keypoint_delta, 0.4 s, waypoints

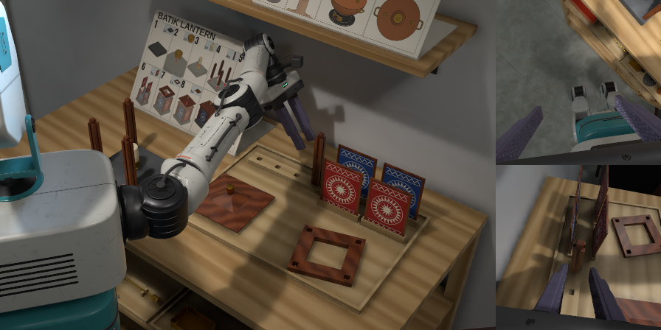R 157 1026 1420, 47 82 -33, -59 0 -81, 38. L -542 780 1068, 0 100 0, 97 0 25, 128. Base. Camera 1991, 1 61 79, 100 -1 0

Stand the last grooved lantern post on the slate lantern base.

R546513468499502501500501501 L500500500 B500500500
